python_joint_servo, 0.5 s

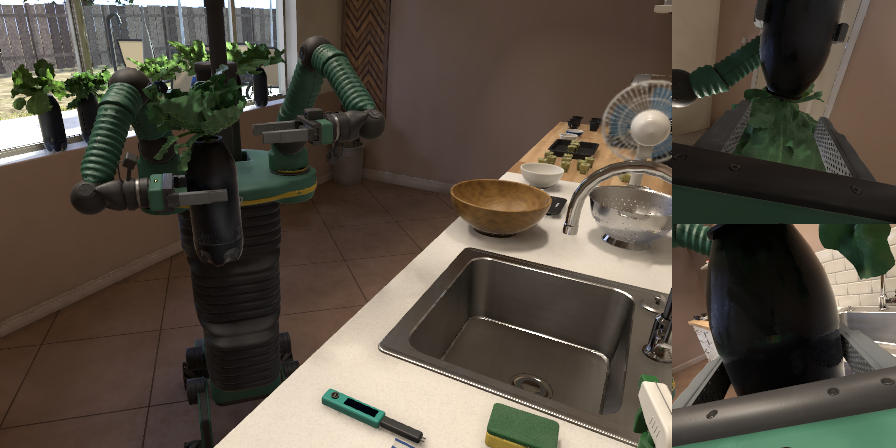R joints 5 44 -12 90 -94 -106 45, 540 -50 237, 0 100 0, 100 0 0, 104. L joints 19 26 6 97 83 95 56, 528 53 346, 11 -99 0, 99 11 0, 74. Torso joints 637. Base. Camera 1610 -99 588, -88 26 -39, 28 96 1
right.servo_j([0.092, 0.772, -0.212, 1.569, -1.637, -1.849, 0.782])
right.gripper.move(0.104)
left.servo_j([0.338, 0.461, 0.110, 1.689, 1.456, 1.653, 0.985])
left.gripper.move(0.074)
torso.move(0.637)
base.move(0.000, 0.000, 0.000)

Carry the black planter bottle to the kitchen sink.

right.servo_j([0.087, 0.779, -0.211, 1.556, -1.631, -1.842, 0.793])
right.gripper.move(0.094)
left.servo_j([0.340, 0.478, 0.108, 1.671, 1.455, 1.657, 0.990])
base.move(0.027, 0.009, 0.063)
